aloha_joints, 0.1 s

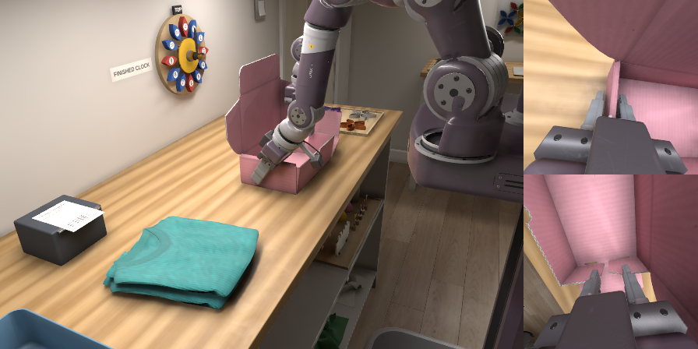R joints -8 48 -10 113 -1 27 -81, 465 -132 80, 3 0 -100, 100 -2 3, 41. L joints -14 22 51 95 6 -23 3, 486 94 33, 56 -9 -82, -9 -99 5, 27. Torso joints 732. Base. Camera 46 940 492, 41 -80 -43, -89 -45 -3
[-0.243, 0.390, 0.887, 1.665, 0.112, -0.410, 0.049, 0.29, -0.140, 0.844, -0.179, 1.976, -0.011, 0.476, -1.405, 0.44, 0.732, 0.000, 0.000, 0.000]

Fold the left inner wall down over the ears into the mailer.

[-0.298, 0.422, 0.834, 1.692, 0.452, -0.440, -0.209, 0.17, -0.139, 0.861, -0.173, 1.968, -0.001, 0.476, -1.415, 0.47, 0.731, 0.000, 0.000, 0.000]
